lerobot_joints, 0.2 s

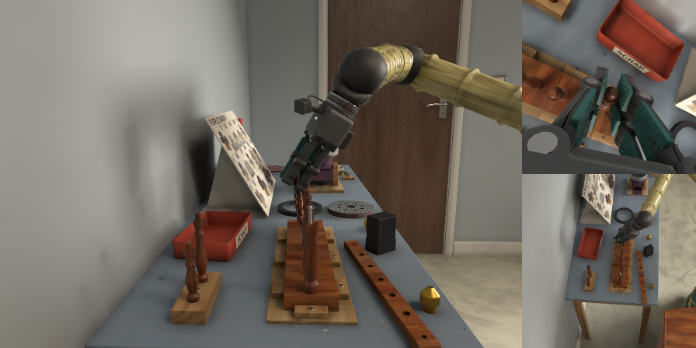R joints 122 43 72 117 81 75 65, 746 -121 159, 54 -1 -84, 15 -98 11, 15. Torso joints 440. Camera 759 611 321, 7 -98 -21, -100 -7 -3
{"j1.pos": 121.6, "j2.pos": 43.3, "j3.pos": 72.2, "j4.pos": 117.1, "j5.pos": 80.6, "j6.pos": 74.6, "j7.pos": 64.7, "grip.pos": 13, "t1.pos": 440.1}

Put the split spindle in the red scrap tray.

{"j1.pos": 121.8, "j2.pos": 41.7, "j3.pos": 72.2, "j4.pos": 112.2, "j5.pos": 86.4, "j6.pos": 76.1, "j7.pos": 52.8, "grip.pos": 7, "t1.pos": 440.1}
